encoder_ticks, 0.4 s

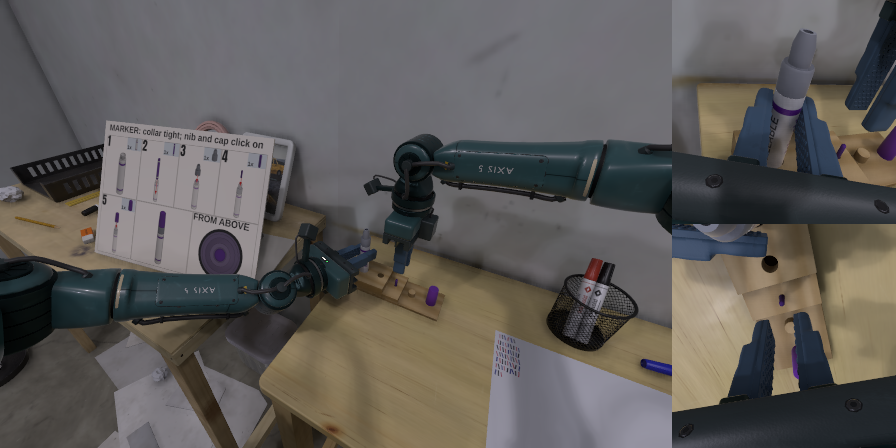R joints 103 27 -107 81 -76 82 -5, 528 -135 78, -1 0 -100, 83 -55 -1, 17. L joints 77 27 -105 93 -49 -23 -51, 568 -70 74, 61 -78 -10, -79 -62 0, 18. Torso joints 244. Base. Camera 118 -1 441, 83 -1 -55, -2 -100 0
3220,2357,832,2969,1179,2978,1986,17,2927,2353,853,3109,1495,1791,1473,18,244,0,0,2048

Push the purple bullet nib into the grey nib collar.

3209,2360,830,2974,1170,2969,1960,17,2927,2353,853,3109,1495,1791,1473,0,244,0,0,2048
